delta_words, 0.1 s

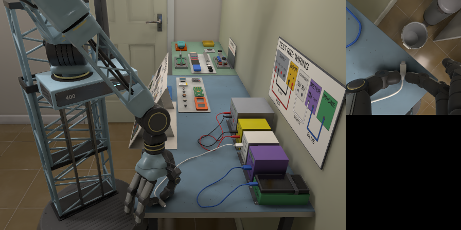R -39 676 661, 6 99 -15, -78 -5 -63, 7, tips 0 -17 158, 30 94 176, 0 13 160, -30 95 176. Base. Camera 683, 0 49 87, 100 -1 0

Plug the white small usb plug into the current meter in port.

R right 0 open 4t500498500i500501500m500503500r500500500 B500500500
